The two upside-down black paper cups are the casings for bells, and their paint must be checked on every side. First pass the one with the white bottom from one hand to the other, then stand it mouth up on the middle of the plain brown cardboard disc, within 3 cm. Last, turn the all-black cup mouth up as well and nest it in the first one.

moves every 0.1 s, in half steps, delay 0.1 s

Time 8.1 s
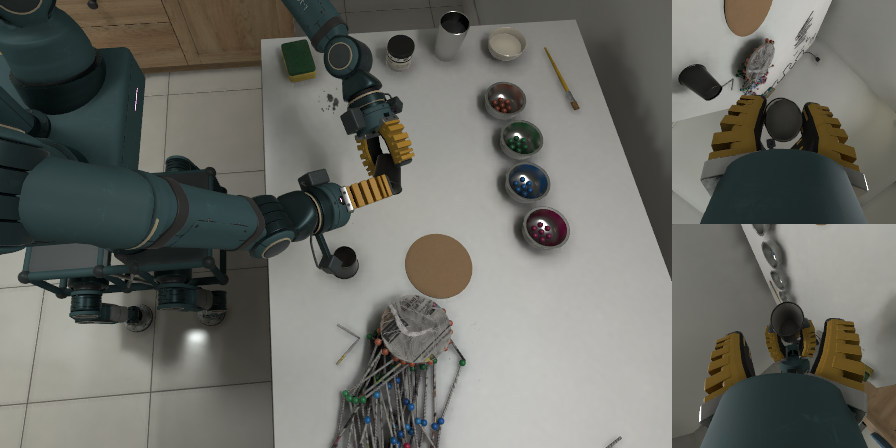C567 R513668336575548546443582508071e433575293 L525674355537534414557418492038e451641459

hold
hold
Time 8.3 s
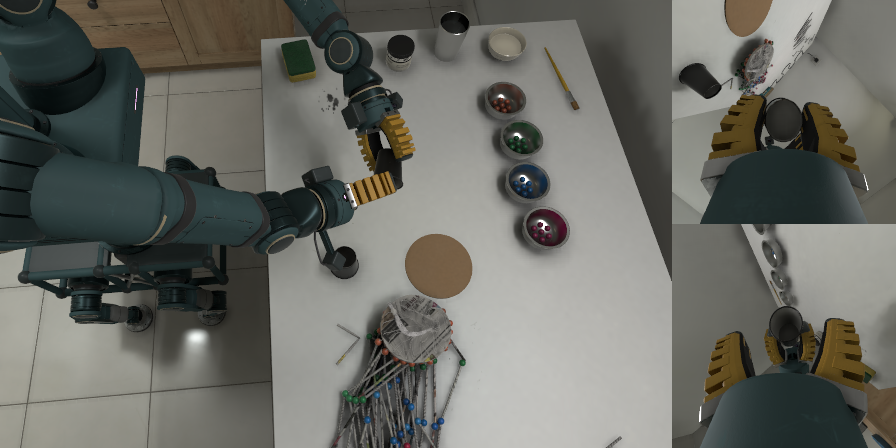C567 R514668336575548546443582508071e433575294 L525674355537534414557418492038e451641459

L500500500
L500500500
hold
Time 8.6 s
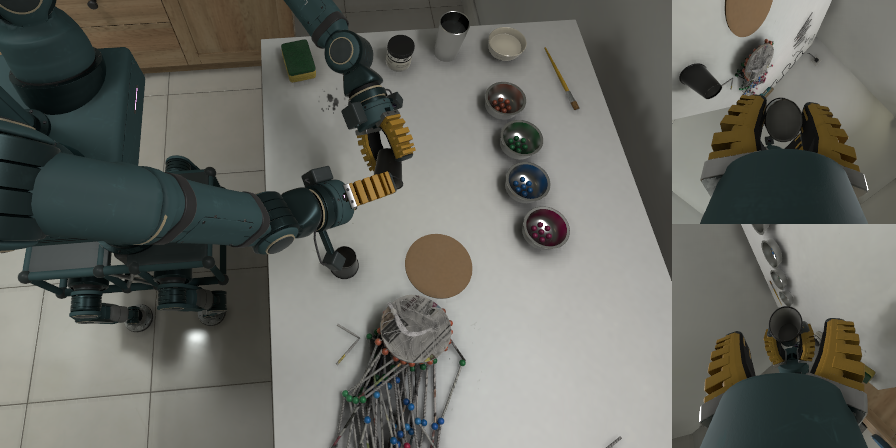C567 R514668336575548546443582508071e433575294 L525674355537534414557418492038e451641459

R506504502500500500497
R516512509
